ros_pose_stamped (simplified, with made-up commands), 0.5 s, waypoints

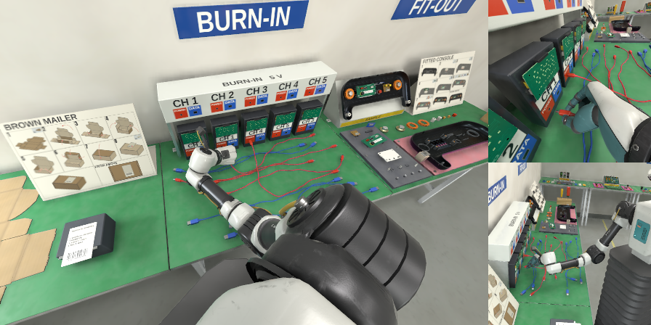R 508 -462 48, 56 -33 -76, -51 -86 0, 1, tips 15 35 124, 16 58 125, 6 45 63, -10 43 56, -22 42 51. Base. Head -49 49. Camera 54 -63 688, 42 -50 -76, -75 -66 2
pose: {position: {x: 0.5080, y: -0.4618, z: 0.0485}, orientation: {x: 0.906, y: -0.247, z: 0.332, w: 0.090}}
gripper: {position: 0.0013}
thumb: {thumb_x: 0.0153, thumb_y: 0.0349, thumb_z: 0.1241}
index: {index_x: 0.0159, index_y: 0.0575, index_z: 0.1251}
middle: {middle_x: 0.0063, middle_y: 0.0449, middle_z: 0.0629}
ring: {ring_x: -0.0104, ring_y: 0.0429, ring_z: 0.0559}
little: {little_x: -0.0219, little_y: 0.0419, little_z: 0.0509}
base: {forward: 0.0000, left: 0.0000, turn_left: 0.000}
head: {pan: -0.851, tilt: 0.848}

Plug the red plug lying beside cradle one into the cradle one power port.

pose: {position: {x: 0.5128, y: -0.4637, z: 0.0471}, orientation: {x: 0.891, y: -0.264, z: 0.354, w: 0.103}}
gripper: {position: 0.0001}
thumb: {thumb_x: 0.0164, thumb_y: 0.0424, thumb_z: 0.1221}
index: {index_x: 0.0166, index_y: 0.0501, index_z: 0.1225}
middle: {middle_x: 0.0063, middle_y: 0.0449, middle_z: 0.0639}
ring: {ring_x: -0.0106, ring_y: 0.0432, ring_z: 0.0558}
little: {little_x: -0.0214, little_y: 0.0418, little_z: 0.0512}
base: {forward: 0.0001, left: 0.0000, turn_left: 0.000}
